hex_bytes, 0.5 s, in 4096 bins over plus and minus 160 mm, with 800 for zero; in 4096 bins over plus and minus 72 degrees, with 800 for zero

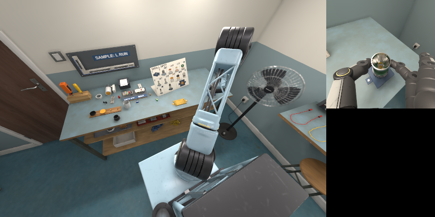R 519 745 873, 28 58 76, 94 0 -35, 42, tips 0 -34 176, 30 109 169, 0 32 178, -30 105 171. Base. Camera 856, 0 79 61, 100 0 0

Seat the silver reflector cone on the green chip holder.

7F47FD8037FD811801D398008297FB80081E7E88007B47F28007E7814800800800
